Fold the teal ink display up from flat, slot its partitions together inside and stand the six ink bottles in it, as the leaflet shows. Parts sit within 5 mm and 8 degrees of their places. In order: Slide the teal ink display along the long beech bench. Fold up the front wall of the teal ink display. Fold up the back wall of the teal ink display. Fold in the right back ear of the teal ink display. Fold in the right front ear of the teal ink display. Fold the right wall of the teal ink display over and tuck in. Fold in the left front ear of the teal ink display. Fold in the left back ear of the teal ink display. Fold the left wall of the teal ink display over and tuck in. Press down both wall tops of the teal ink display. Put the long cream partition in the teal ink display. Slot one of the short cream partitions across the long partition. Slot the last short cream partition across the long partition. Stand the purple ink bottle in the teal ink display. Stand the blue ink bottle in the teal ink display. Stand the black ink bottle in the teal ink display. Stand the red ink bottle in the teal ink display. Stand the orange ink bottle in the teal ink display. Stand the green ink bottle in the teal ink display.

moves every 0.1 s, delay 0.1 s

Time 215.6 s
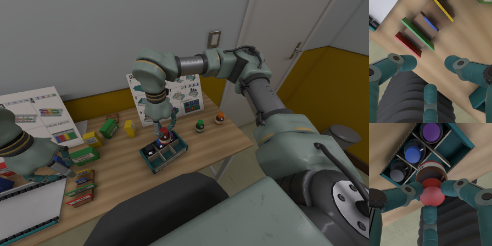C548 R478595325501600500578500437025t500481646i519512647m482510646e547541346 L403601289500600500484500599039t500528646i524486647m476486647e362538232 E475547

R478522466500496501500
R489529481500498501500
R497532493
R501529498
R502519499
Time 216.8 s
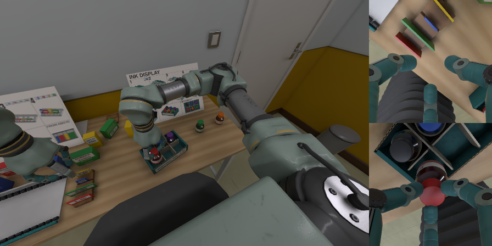C548 R469611314500600500581500441025t500481646i519511647m482511646e532552345 L403601289500600500484500599039t500528646i524486647m476486647e362538232 E475547

R502498500
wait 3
R502502499
R502506499
R502513499
R501519499
R501524499t500514494i478489488m521492489
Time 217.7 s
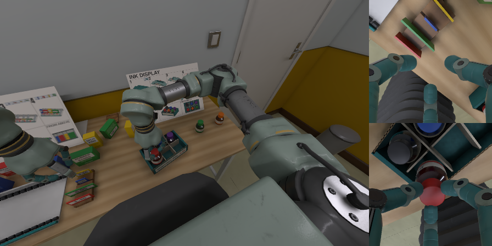C548 R470613314500600500581500441025t500481646i519511647m482511646e532554345 L403601289500600500484500599039t500528646i524486647m476486647e362538232 E475547

R501525500
R502521500
R502515500500500500500
R501507499
hold
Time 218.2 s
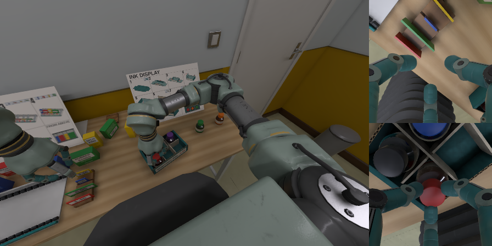C548 R470623314500600500581500441025t500482646i519512646m482511646e532561345 L403601289500600500484500599039t500528646i524486647m476486647e362538232 E475547

hold
R502505500
hold
Rt500510496i483491492m516494493
Rt500503499i494497498m506498498
R502504499t500499500i501500500m499500500
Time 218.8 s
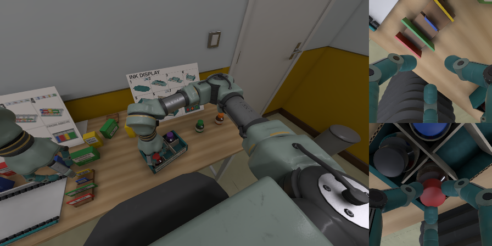C548 R469623314500600500581500441025t500482646i520512646m482511646e532561346 L403601289500600500484500599039t500528646i524486647m476486647e362538233 E475547

Rt500498500i502501500m498501500
Rt500497500i502501500m498501500
Rt500496500i503502500m497502500
R502494499t500493500i504502500m495503500
R503477501i502501500m496502500
